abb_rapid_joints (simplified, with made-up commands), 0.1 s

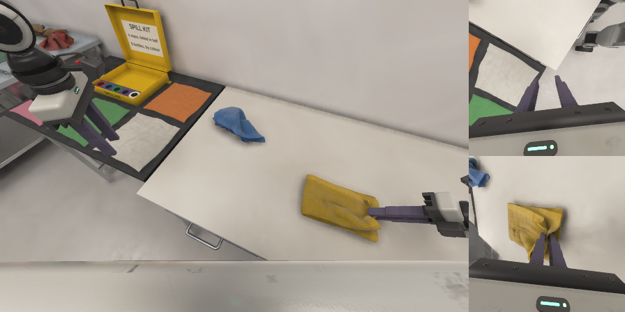R joints 138 128 -143 102 -81 78 -172, 296 -425 834, 26 56 -79, -33 -72 -62, 11. L joints 74 62 -59 109 88 -107 -31, 424 321 1013, 0 0 -100, -97 -24 0, 42. Torso joints 392. Base. Head 0 54. Camera 143 0 1351, 58 0 -81, 0 -100 0
T_ROB_R: MoveAbsJ [137.8,127.8,-142.9,102.1,-81.2,78.0,-172.2], v10, fine, tool0;
T_ROB_R: g_MoveTo 10.7;
T_ROB_L: MoveAbsJ [73.6,62.3,-59.4,109.3,87.8,-107.5,-31.3], v10, fine, tool0;
T_ROB_L: g_MoveTo 41.7;
Set_torso [392.2];
Set_base [0.0,0.0,0.0];
Set_head [-0.1,54.4];

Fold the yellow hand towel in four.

T_ROB_R: g_MoveTo 23.7;
Set_base [-0.3,0.0,0.0];
Set_head [0.1,54.4];
